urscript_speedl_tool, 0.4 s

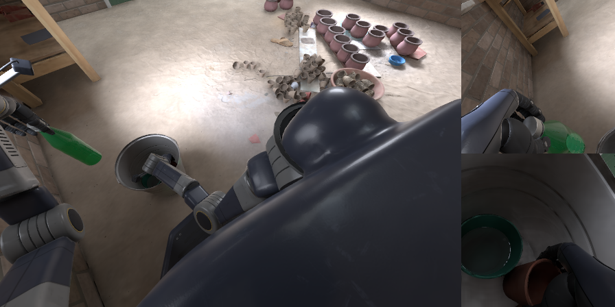R -315 750 315, 20 98 -7, -53 17 83, 71, tips 15 7 124, 22 91 125, 4 93 125, -12 89 121, -27 89 109. L -549 362 287, 0 100 0, 85 0 -53, 22, tips 16 -27 125, 22 -64 126, 4 -66 126, -12 -58 122, -28 -60 109. Camera 864, 0 87 49, 100 0 0

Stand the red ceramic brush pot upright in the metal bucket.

speedl(in_tool([0.005, 0.006, 0.049, 0.00, 0.00, 0.00]), a=5) # right
rq_move(106) # right
set_thumb([0.000, -0.008, 0.003]) # right
set_index([0.000, 0.005, 0.002]) # right
set_middle([0.000, 0.004, 0.001]) # right
set_ring([0.000, 0.000, 0.000]) # right
set_little([0.000, 0.000, 0.000]) # right
speedl(in_tool([0.000, 0.000, 0.000, 0.00, 0.00, 0.00]), a=5) # left
rq_move(234) # left
set_thumb([0.000, 0.000, 0.000]) # left
set_index([0.000, 0.000, 0.000]) # left
set_middle([0.000, 0.000, 0.000]) # left
set_ring([0.000, 0.000, 0.000]) # left
set_little([0.000, 0.000, 0.000]) # left
